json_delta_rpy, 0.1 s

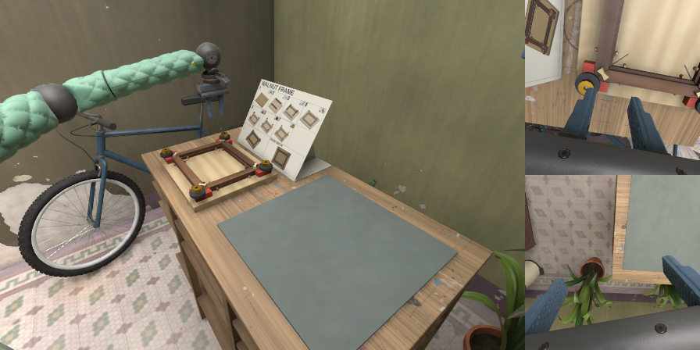R 677 -418 483, 0 0 -100, 0 100 0, 110. L 919 448 181, 0 0 -100, -95 31 0, 37. Base. Camera 284 -330 519, 64 55 -54, 64 -77 -3

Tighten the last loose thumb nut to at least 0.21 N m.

{"left": {"position": {"x": -4.8, "y": -2.1, "z": 2.0}}}
